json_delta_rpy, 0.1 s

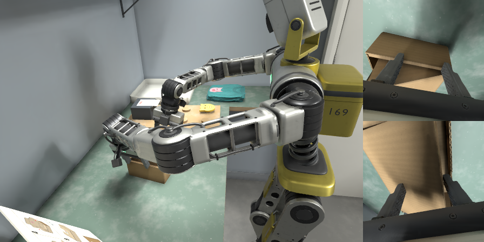R 479 33 111, 19 13 -97, -98 8 -18, 69. L 541 166 83, -3 -33 -94, 100 -9 0, 70. Base. Camera 142 763 643, 29 -82 -50, -95 -30 -6

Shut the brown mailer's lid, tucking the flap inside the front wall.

{"right": {"position": {"x": -2.5, "y": 0.1, "z": -2.5}, "rotation": {"roll": 0.0, "pitch": -1.3, "yaw": 0.0}, "grip": 0.62}, "left": {"grip": 0.64}}
